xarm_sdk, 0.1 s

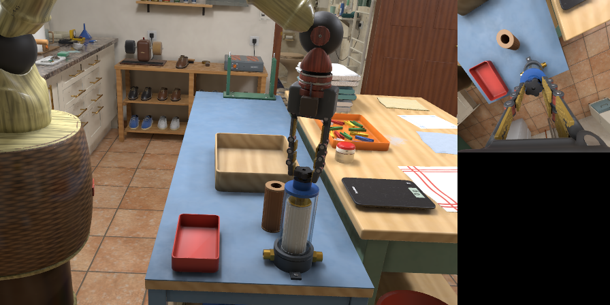R 647 -364 242, 0 -1 -100, 78 -62 1, 39. Base. Camera 241 -1096 597, 28 88 -37, 96 -28 5
arm.set_servo_cartesian([646.7, -363.8, 241.9, 179.6, 0.1, 51.6])
arm.set_gripper_position(253)
base.move(0.0, 0.0, 0.0)

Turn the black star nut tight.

arm.set_servo_cartesian([647.2, -363.6, 242.0, 179.6, 0.2, 51.6])
arm.set_gripper_position(492)
